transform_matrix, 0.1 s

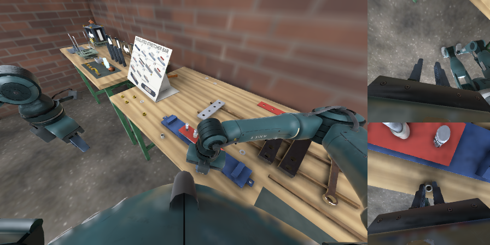R 299 -65 16, 0 0 -100, -28 -96 0, 17. L 330 330 127, 0 0 -100, -45 -89 -1, 29. Base. Head 0 46. Camera 110 0 457, 70 0 -72, 0 -100 0
right matrix: 0.961 -0.277 0.002 0.299 -0.277 -0.961 0.001 -0.065 0.002 -0.001 -1.000 0.016; gripper: 0.017
left matrix: 0.892 -0.452 0.004 0.330 -0.452 -0.892 0.004 0.330 0.002 -0.005 -1.000 0.127; gripper: 0.029
base: 0.000 0.000 0.000
head: 0.002 0.801

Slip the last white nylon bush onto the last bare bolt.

right matrix: 0.961 -0.277 0.003 0.300 -0.277 -0.961 0.001 -0.066 0.002 -0.002 -1.000 0.022; gripper: 0.000
left matrix: 0.898 -0.440 0.004 0.333 -0.440 -0.898 0.004 0.324 0.002 -0.005 -1.000 0.126
